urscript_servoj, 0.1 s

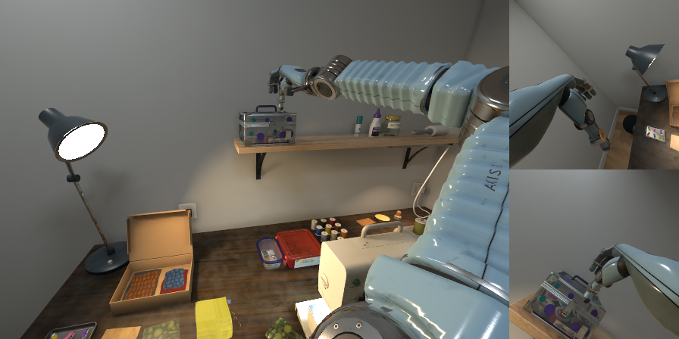R joints 57 136 -56 85 79 -15 43, 431 -708 636, 52 -38 -76, 62 -44 65, 60, tips 16 51 128, 25 127 128, 6 128 127, -12 128 123, -27 130 106. L joints 128 33 -56 56 69 -98 47, 598 -25 644, 0 0 -100, -100 0 0, 108, tips 16 -23 126, 25 -155 127, 6 -155 127, -11 -156 122, -28 -156 103. Torso joints 380. Camera 101 -78 630, 52 -79 -32, -83 -55 0
servoj([1.0013, 2.3770, -0.9707, 1.4810, 1.3730, -0.2612, 0.7517]) # right
rq_move(114) # right
set_thumb([0.016, 0.051, 0.128]) # right
set_index([0.025, 0.127, 0.128]) # right
set_middle([0.006, 0.128, 0.127]) # right
set_ring([-0.012, 0.128, 0.123]) # right
set_little([-0.027, 0.130, 0.106]) # right
servoj([2.2401, 0.5799, -0.9855, 0.9804, 1.2006, -1.7143, 0.8269]) # left
rq_move(0) # left
set_thumb([0.016, -0.023, 0.126]) # left
set_index([0.025, -0.155, 0.127]) # left
set_middle([0.006, -0.155, 0.127]) # left
set_ring([-0.011, -0.156, 0.122]) # left
set_little([-0.028, -0.156, 0.103]) # left
set_torso([0.380])

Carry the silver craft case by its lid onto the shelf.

servoj([1.0161, 2.3825, -0.9747, 1.4953, 1.3776, -0.2722, 0.7469]) # right
set_thumb([0.016, 0.052, 0.127]) # right
set_middle([0.006, 0.127, 0.127]) # right
set_little([-0.027, 0.131, 0.106]) # right
servoj([2.2385, 0.5809, -0.9852, 0.9828, 1.2001, -1.7129, 0.8282]) # left
